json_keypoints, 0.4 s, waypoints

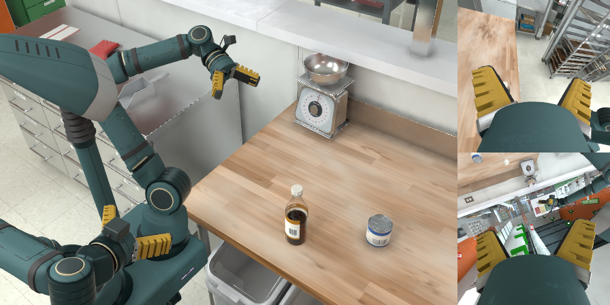R 358 -115 612, -26 92 -30, -96 -22 18, 87. L 185 386 570, 90 -26 -35, -22 -96 14, 87. Camera 932 -450 1331, -52 54 -66, 76 65 -7
{"right": {"points": [389.4, -224.6, 648.1, 409.1, -103.2, 601.7, 306.4, -126.3, 621.3]}, "left": {"points": [76.7, 417.4, 611.5, 172.9, 334.7, 577.5, 196.9, 437.9, 562.7]}}

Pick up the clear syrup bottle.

{"right": {"points": [389.2, -224.7, 648.2, 408.9, -103.3, 601.8, 306.2, -126.4, 621.4]}, "left": {"points": [84.0, 424.9, 438.6, 191.1, 352.2, 416.3, 207.5, 457.6, 408.0]}}
